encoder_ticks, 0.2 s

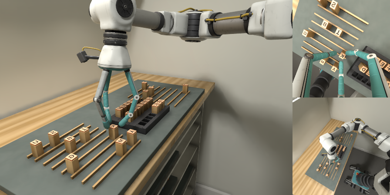R joints 86 34 -78 104 -92 90 -21, 476 -7 74, 0 16 -99, 0 -99 -16, 32, tips 0 -22 200, 19 11 200, -20 11 199. Torso joints 305. Base. Camera 154 386 339, 45 -82 -36, -88 -48 -1
3027,2433,1161,3228,1003,3075,1806,32,0,-22,200,19,11,200,-20,11,199,305,0,0,2048

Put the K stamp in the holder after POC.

3015,2426,1153,3225,989,3063,1808,23,0,-16,200,14,8,200,-15,9,199,305,0,0,2048
